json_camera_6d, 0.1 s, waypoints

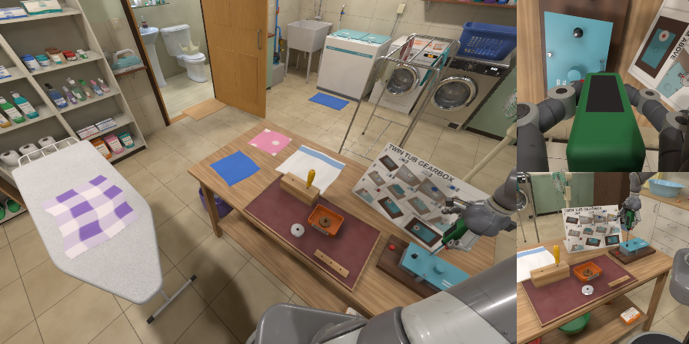R 660 222 718, -1 69 73, 58 -59 56, 35, tips 0 -30 175, 30 107 171, 0 28 177, -30 106 172. Base. Camera 1680, 0 -70 -72
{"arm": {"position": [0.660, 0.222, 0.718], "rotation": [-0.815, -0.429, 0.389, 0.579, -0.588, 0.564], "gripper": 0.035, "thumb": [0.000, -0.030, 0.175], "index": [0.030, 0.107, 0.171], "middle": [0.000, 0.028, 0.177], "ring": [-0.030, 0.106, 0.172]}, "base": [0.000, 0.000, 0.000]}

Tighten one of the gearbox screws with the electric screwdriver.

{"arm": {"position": [0.660, 0.208, 0.690], "rotation": [-0.803, -0.440, 0.402, 0.596, -0.580, 0.555], "gripper": 0.021, "thumb": [0.000, -0.003, 0.165], "index": [0.030, 0.107, 0.171], "middle": [0.000, -0.014, 0.157], "ring": [-0.030, 0.109, 0.169]}, "base": [0.001, 0.000, -0.001]}
